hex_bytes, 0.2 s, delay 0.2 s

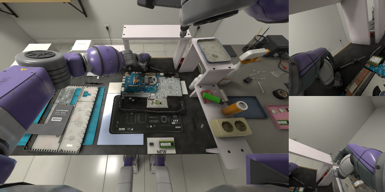R 123 163 316, 16 91 38, 34 -42 84, 24, tips 15 28 124, 24 67 125, 6 66 125, -10 40 66. L 26 494 477, 28 95 10, -39 21 -90, 14, tips 17 -26 107, 17 -68 108, 6 -43 71, -10 -42 62. Base. Head 0 63. Camera 500, 0 89 45, 100 0 0

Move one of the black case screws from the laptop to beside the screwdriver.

800800800800800800C098008008008008008008008008008008008008077FA7F3800800800D9B80080080080080080080080080080080A80E800800800800800
